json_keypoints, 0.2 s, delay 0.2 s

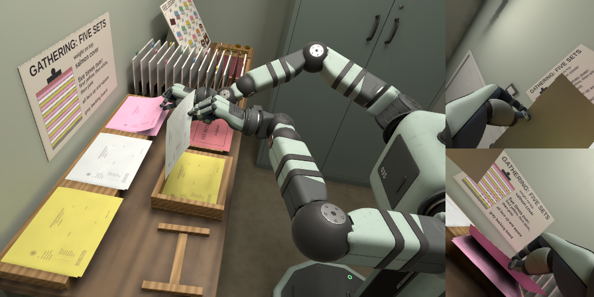R 764 -224 81, 70 0 -71, 71 0 70, 0, tips 13 32 106, 14 44 106, 5 37 57, -8 34 51. L 623 -1 214, 88 0 -48, -47 -21 -86, 0, tips 12 -34 105, 14 -45 106, 5 -37 58, -8 -35 51. Base. Camera 513 591 610, 4 -78 -63, -98 -14 11
{"right": {"points": [679.5, -224.3, 166.8, 756.4, -224.2, 74.2, 770.7, -224.3, 88.2], "thumb": [12.9, 32.5, 105.8], "index": [14.2, 43.9, 105.6], "middle": [5.1, 36.6, 57.5], "ring": [-8.0, 34.1, 51.1]}, "left": {"points": [518.4, -1.4, 272.3, 618.7, -3.1, 205.7, 628.1, 1.1, 222.9], "thumb": [12.4, -33.8, 105.5], "index": [13.6, -45.5, 106.0], "middle": [5.2, -36.6, 57.5], "ring": [-8.5, -34.9, 51.0]}, "base": [0.0, 0.0, 0.000]}

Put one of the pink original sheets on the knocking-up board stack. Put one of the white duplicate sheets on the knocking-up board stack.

{"right": {"points": [679.8, -224.6, 166.5, 756.6, -224.5, 73.7, 771.1, -224.6, 87.9], "thumb": [12.5, 42.8, 102.8], "index": [15.1, 38.1, 103.3], "middle": [5.1, 36.6, 58.1], "ring": [-8.0, 34.1, 51.4]}, "left": {"points": [494.6, 3.0, 211.0, 593.5, 2.5, 142.4, 603.4, 6.7, 159.5], "thumb": [13.4, -40.5, 103.5], "index": [14.7, -36.9, 103.0], "middle": [5.2, -36.6, 58.2], "ring": [-8.5, -34.9, 50.9]}, "base": [-0.1, 0.1, 0.000]}
